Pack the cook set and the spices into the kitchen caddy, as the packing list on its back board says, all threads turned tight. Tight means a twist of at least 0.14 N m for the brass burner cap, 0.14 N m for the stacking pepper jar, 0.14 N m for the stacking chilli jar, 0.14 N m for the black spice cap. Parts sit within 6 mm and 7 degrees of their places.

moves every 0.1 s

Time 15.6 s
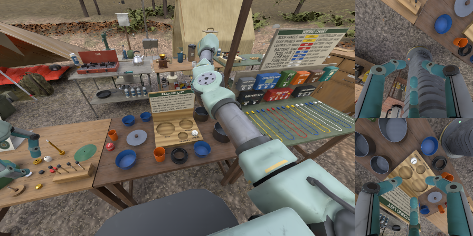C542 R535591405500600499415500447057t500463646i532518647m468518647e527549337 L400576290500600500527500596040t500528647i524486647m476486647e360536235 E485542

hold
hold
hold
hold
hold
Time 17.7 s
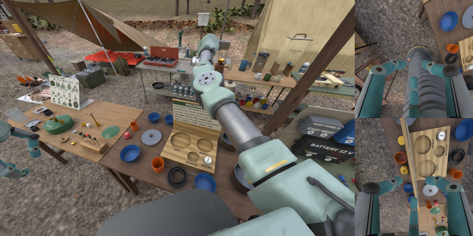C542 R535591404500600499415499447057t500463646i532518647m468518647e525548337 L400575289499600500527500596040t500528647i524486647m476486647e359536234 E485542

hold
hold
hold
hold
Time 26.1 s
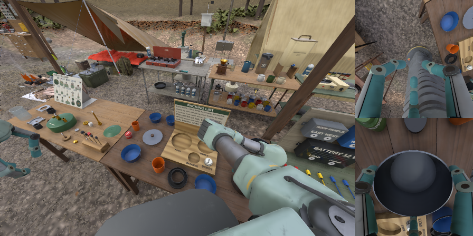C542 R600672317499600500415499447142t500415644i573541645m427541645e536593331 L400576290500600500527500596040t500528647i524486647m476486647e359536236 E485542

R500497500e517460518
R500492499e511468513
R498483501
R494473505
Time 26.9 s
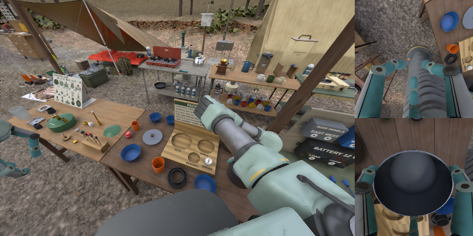C542 R592658324499600500414499448142t500415645i573541645m427541645e530570337 L400575290500600500527500596040t500528647i524486647m476486647e359535236 E485542

R451477537500503500500e445474485
R450481539500503500500e448479482
R449485539501504500500e452482480
R449488540501504500500e456485479
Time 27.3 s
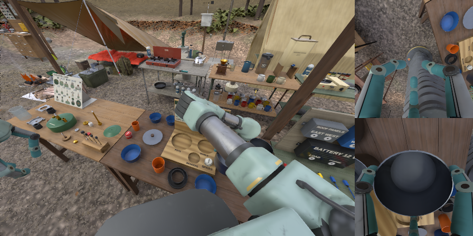C542 R573652339500600500412500452142t500415645i573541645m427541645e513562331 L400576290500600500527500596040t500528647i524486647m476486647e360535236 E485542

R448490540500504500500e463487480
R448491541500504500500t500511504i488491505m511493504e469485482
R449494540500504500500e481479488
R449496540501504501500e489472492
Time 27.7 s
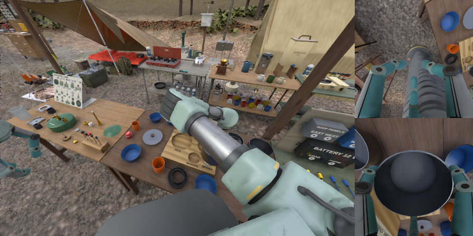C542 R555650353500600499410500456142t500416645i573541645m427541645e502556325 L400576290500600500527500596040t500528647i524486647m476486647e360536236 E485542

R448497541501504501500e496474496
R448499541501504500500e498481497
R448500541501504500500e498492498
R448502541501504500500e500503501
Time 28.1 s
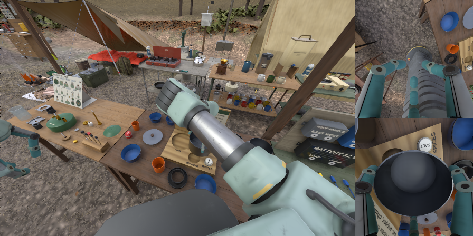C542 R539649366500600500408500460142t500416645i573541645m428541645e500548324 L400575290500600500527500596040t500528647i524486647m476486647e360535236 E485542

R448504541501504501500e499513500
R449508540501504501500e502523503
R451512537e505532504 Le500502502
R457515534501503500500e509537507
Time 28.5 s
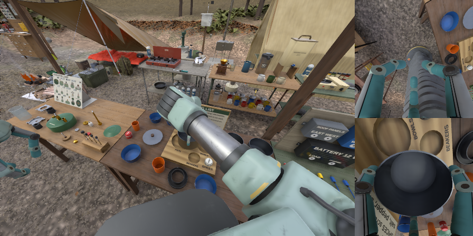C542 R519653381500600500407500464142t500416645i573541645m427541645e500554324 L400575290500600500527500596040t500528647i524486647m476486647e360535236 E485542

R464517527m510492504
R475517519
R484514511500501501500
hold
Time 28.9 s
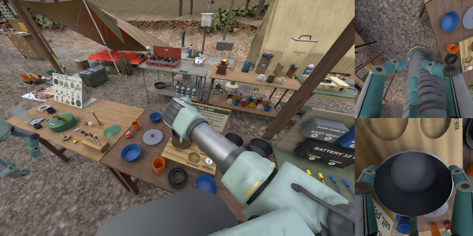C542 R510659388500600500406500466142t500415645i573541645m427541645e504565326 L400575290500600500527500596040t500528647i524486647m476486647e360536236 E485542

R498502501
hold
hold
R501498499501500500500
hold
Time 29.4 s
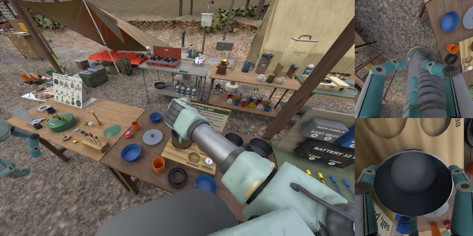C542 R509660388500600500406500466142t500415645i573541645m427541645e505567326 L400575290500600500527500596040t500528647i524486647m476486647e360536236 E485542

Ri489491505
hold
R502503498
R503510498
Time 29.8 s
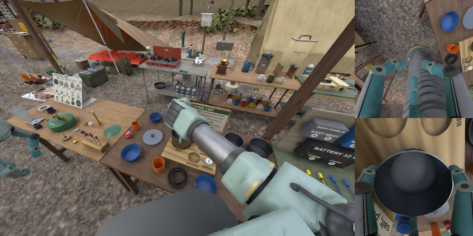C542 R509661388500600501406500466142t500415645i573541645m427541645e504567326 L400575290500600500527500596040t500528647i524486647m476486647e360536236 E485542

R503517497499500500500
R503519498
R502517498
R501512498
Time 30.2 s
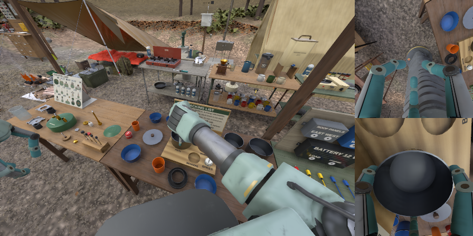C542 R509666389501600500406501466142t500416645i574541645m428542645e507572327 L400575290500600500527500596040t500528647i524486647m476486647e360536236 E485542

R503509498t500512504m508492504
hold
hold
hold
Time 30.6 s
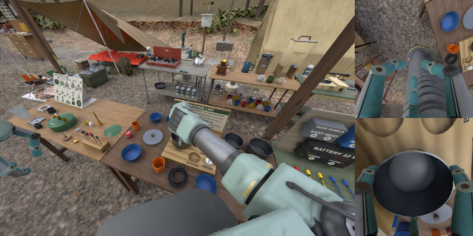C542 R509667389502600501406502466142t500416645i574542645m427542645e507574327 L401575290500600500527500596040t500528647i524486647m476486647e360536237 E485542

hold
hold
R505487499
R505472499
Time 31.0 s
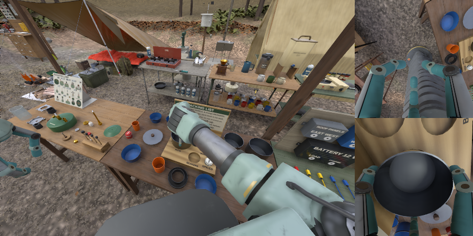C542 R510666389501600500406501466142t500417645i574542645m427542645e507573327 L401575290500600500527500596040t500528647i524486647m476486647e360535237 E485542

R504471499
hold
R500491497500500501500
hold
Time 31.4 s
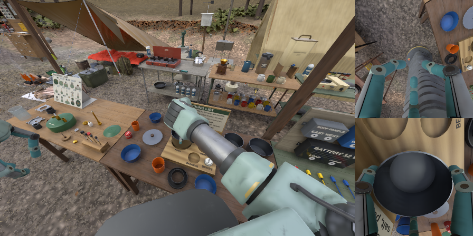C542 R510660388500600500406500466142t500416645i573541645m426542645e504567326 L400575290500600500527500596040t500528647i524486647m476486647e360536236 E485542

hold
hold
R502507498
R501515498i490491504m510491505
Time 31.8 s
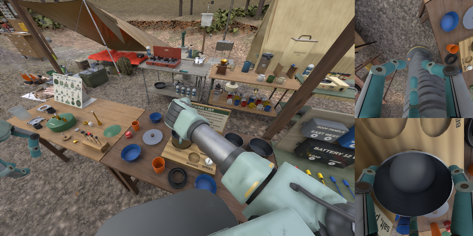C542 R510661388500600500406500466142t500416645i573541645m426542645e505567326 L400575290500600500527500596040t500528647i524486647m476486647e360536236 E485542

R500520497
R500519498
R501515498
R502511498
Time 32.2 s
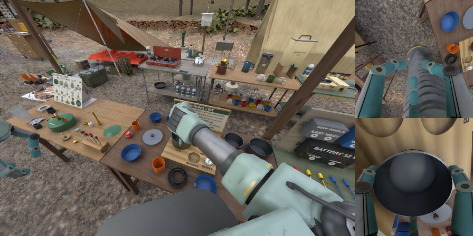C542 R509667388500600500406500466142t500416645i573541645m426542645e507573326 L400575290500600500527500596040t500528647i524486647m476486647e360536236 E485542

hold
hold
hold
R501500498t500508503i493494503m508494504
Rt500503501i498498501m503498501
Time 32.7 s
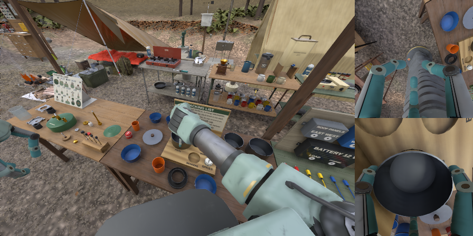C542 R509669388499600500406499466142t500416645i573541645m426542645e508574327 L400575290500600500527500596040t500528647i524486647m476486647e360536236 E485542

Rt500499500i501500500m499500500
Rt500498500i502501500m498501499
Rt500497499i502501499m498501498
Rt500497498i503502498m497502497
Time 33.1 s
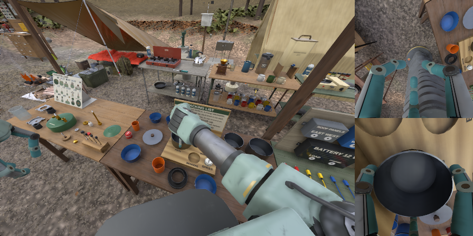C542 R509669388500600500406500466142t500412644i576542644m424543643e508575326 L400575290500600500527500596040t500528647i524486647m476486647e360536236 E485542

Rt500496497i504503497m495503496
Rt500497498i502502498m498502499
Rt500499499m501500501
Rt500501501
R502496499
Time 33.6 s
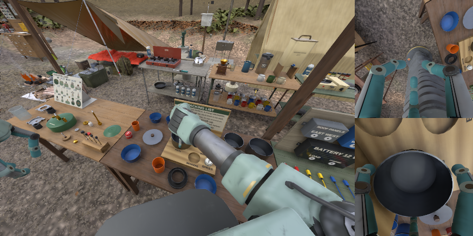C542 R509669388500600500406500466142t500410642i578544642m422545642e507575326 L400575290500600500527500596040t500528647i524486647m476486647e360536236 E485542

R501489498
R501480498
R502471498e494479501
R504466497t500504502i497499502m503499502e493473500
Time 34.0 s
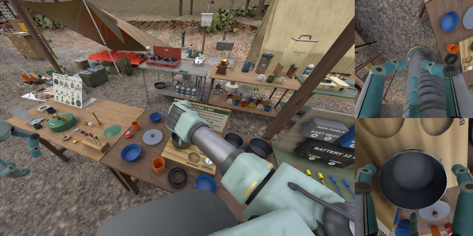C542 R509663388500600500406500466142t500410642i578544642m422544642e505570326 L400575290500600500527500596040t500528647i524486647m476486647e360536236 E485542

R514467494t500503501
R526472489t500506503i492496504m508496504
R541478484t500499500i499500501m501499501
R553483481t500503502i495497503m506496503
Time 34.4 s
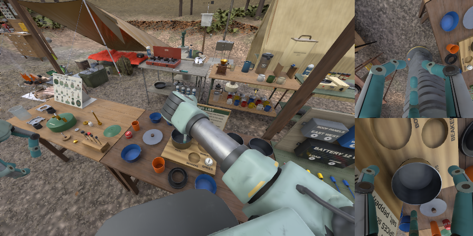C542 R519654385500600500406500466142t500414645i574543645m427542645e503559326 L400575290500600500527500596040t500528647i524486647m476486647e360536236 E485542

R562487479t500499500i502501500m498501500
R566490477m498501499
R567492477i502501499e527481515
R567494477
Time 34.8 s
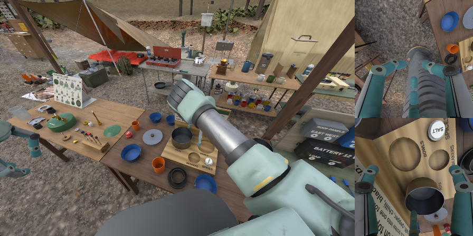C542 R541651377499600500406500466142t500414645i574543645m426543645e508551329 L400575290500600500527500596040t500528647i524486647m476486647e360536236 E485542

R567496478
R568497478
R568497480e537499515
R569498481e534508513
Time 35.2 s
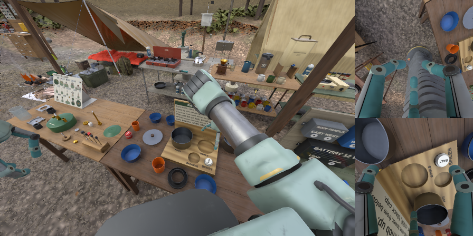C542 R560650371499600500406500466142t500414645i574543645m425543644e520547334 L400576290500600500527500596040t500528647i524486647m476486647e360536236 E485542

R569499481e534513512
R569499482e540512512
R569499484e549508512
R569499486
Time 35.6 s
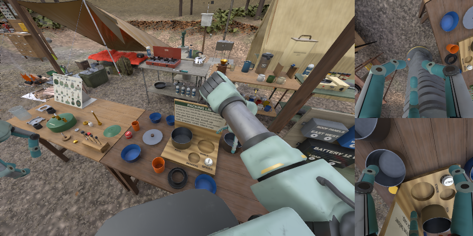C542 R587650365500600500406500466142t500414645i574543645m425543644e534549338 L400576290500600500527500596040t500528647i524486647m476486647e360536236 E485542

R570499489
R570499491
R570500494
R570501497
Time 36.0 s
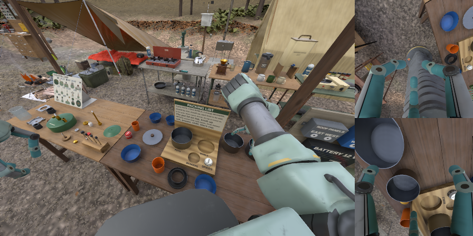C542 R607650363499600500406499466142t500414645i574543645m425543644e554552340 L400575290500600500527500596040t500528647i524486647m476486647e359536236 E485542

R569502500
R568504503
R562508506
R553512508
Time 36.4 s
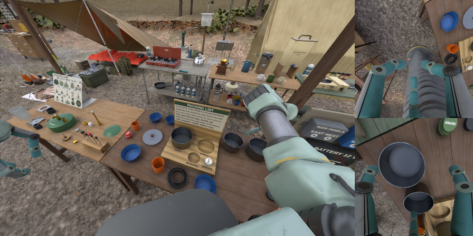C542 R633652364499600500406499466142t500414645i574543645m425543644e574560338 L400575290500600500527500596040t500528647i524486647m476486647e359536236 E485542

R537515507
R523515505
R510510502
hold
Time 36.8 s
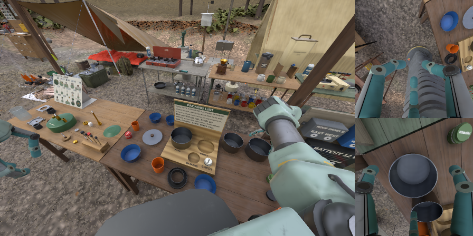C542 R640657366499600499406499466142t500414645i574543645m425543644e585569333 L400575290500600500527500596040t500528647i524486647m476486647e359536236 E485542

R499500499
hold
hold
L500499498
hold
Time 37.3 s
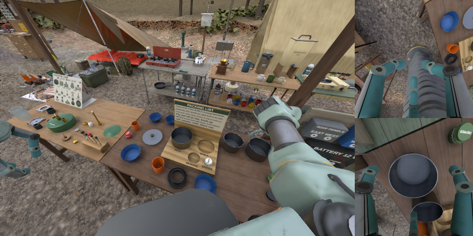C542 R641658366500600500406500466142t500414645i574543645m425543644e586569333 L400575290500600500527500596040t500528647i524486647m476486647e359536236 E485542

hold
R498498499
hold
hold
hold
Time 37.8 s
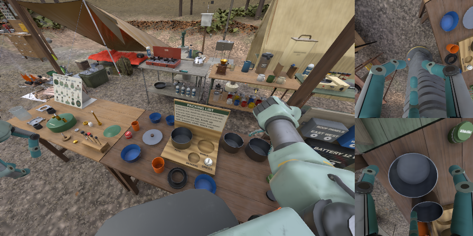C542 R640658366500600500406500466142t500414645i574543645m425543644e585569333 L400575290500600500527500596040t500528647i524486647m476486647e359536236 E485542

hold
R499509500
R499519501
R499528500
R500529500
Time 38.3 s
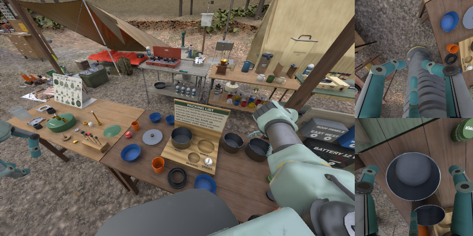C542 R640663367500600500406500466142t500414645i574543645m425543644e587574332 L400575290500600500527500596040t500528647i524486647m476486647e359536236 E485542

R500523499
R500516499
hold
hold
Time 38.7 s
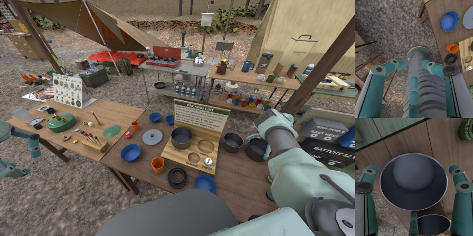C542 R640670367500600500406500466142t500414645i574543645m425543644e589580329 L400575290500600500527500596040t500528647i524486647m476486647e359536236 E485542

R499499498
Rt500508502i496497502m504498502
Rt500515502i489494502m510494502
hold
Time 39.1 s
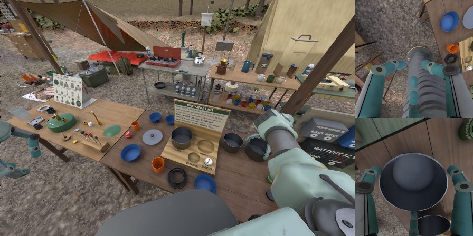C542 R640670367500600500406500466142t500422646i570540646m430540646e589580329 L400575290500600500527500596040t500528647i524486647m476486647e359536236 E485542

Rt500501500i497499500
Rt500499501i496497502m504498502
Rt500505503i490493504m510494504
Rt500512504i483490505m516491505
Rm516491504
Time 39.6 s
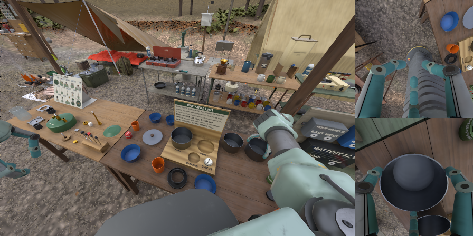C542 R640670367500600500406500466138t500423647i567538647m433538647e589580329 L400575290500600500527500596040t500528647i524486647m476486647e359536236 E485542

Rt500512503i484491504
hold
Ri484490504
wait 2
R500492499
R500485498
R498472498
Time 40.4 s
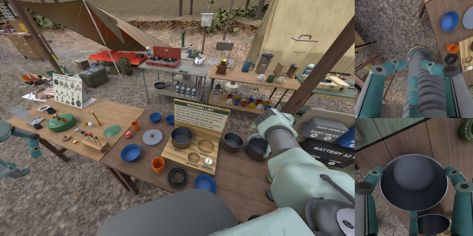C542 R640669367500600500406500466138t500423647i567538647m433538647e588579330 L400575290500600500527500596040t500528647i524486647m476486647e359536236 E485542

R495461497
R489449494
R482442490
R473440487
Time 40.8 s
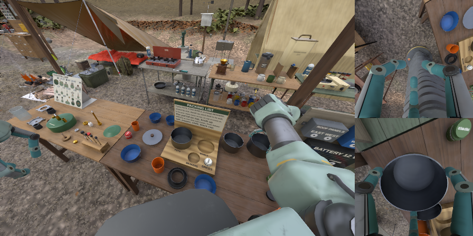C542 R638657366500600500406500466138t500423647i567538647m433538647e581565335 L400575290500600500527500596040t500528647i524486647m476486647e359536235 E485542

R465442484
R459447481
R454453478e451449504
R450460476i484489504m515490504e449454500
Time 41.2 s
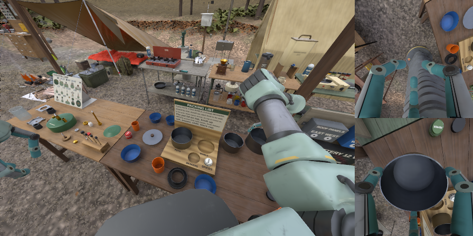C542 R624636360500600501406500466138t500423647i567538647m433538647e565545339 L400575290500600500527500596040t500528647i524486647m476486647e359536236 E485542

R447467475e448461497
R448477476e449470495
R452487479
R462497483
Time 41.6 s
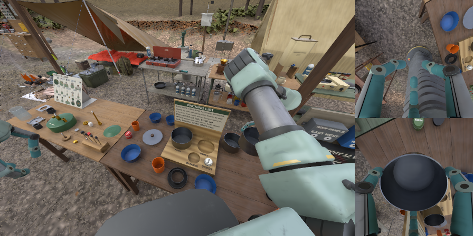C542 R607627352500600501406500466138t500423647i567538647m433537647e548533337 L400575290500600500527500596040t500528647i524486647m476486647e359536236 E485542

R474504488
R487505493
R495503496t500511502i484489504
hold
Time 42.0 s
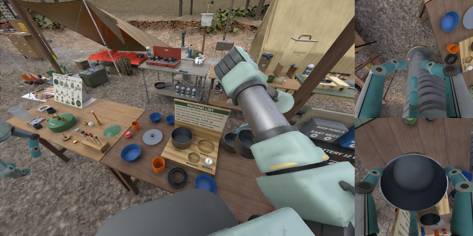C542 R600629350500600500406500466138t500423647i567538647m433537647e542533337 L400576290500600500527500596040t500528647i524486647m476486647e359536236 E485542

hold
hold
Rm513491503
R498495501
R493490503
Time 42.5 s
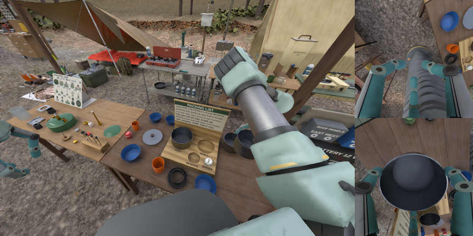C542 R600629349500600500406500466138t500422647i567537647m433536647e542532337 L400575290500600500527500596040t500528647i524486647m476486647e359536236 E485542

R482486508
R469485512
R456487518
R445490522
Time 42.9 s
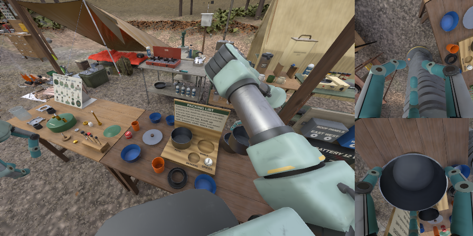C542 R593625353500600500406500466138t500422647i567537647m433536647e533531335 L400575290500600500527500596040t500528647i524486647m476486647e359536236 E485542

R440493525
R437495525t501512503i485489504e453507485
R437496526e458508485
R438497526500500501500
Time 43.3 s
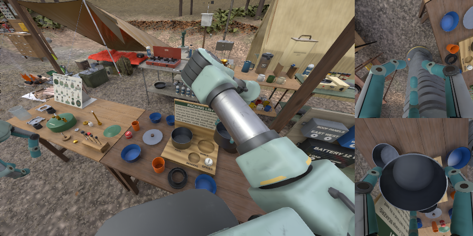C542 R570623363500600500406500466138t500422647i567537647m433536647e516532330 L400576290500600500527500596040t500528647i524486647m476486647e360536236 E485542

R438498526
R438499526
R438499526
R438500526e479510489
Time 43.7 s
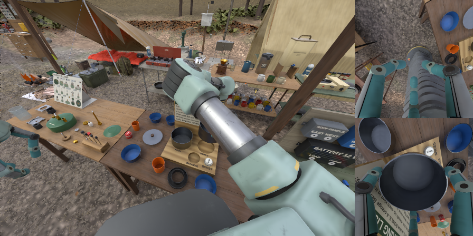C542 R548623372500600500406500466138t500422647i567537647m433536647e504537324 L400575290500600500527500596040t500528647i524486647m476486647e360536236 E485542

R438502526e488504493
R438504526e496499497
R440509526e499507501
R442515525e500519505
